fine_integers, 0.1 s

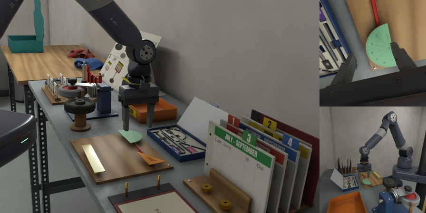R 396 324 51, 0 0 -100, -70 -71 0, 66. Base. Camera 720 -579 426, -26 91 -31, 95 29 5
39573,32372,5096,29012,-11929,18,6638,0,0,0

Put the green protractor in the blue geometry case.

38055,32385,4880,29080,-11847,-132,6638,-10,-6,0
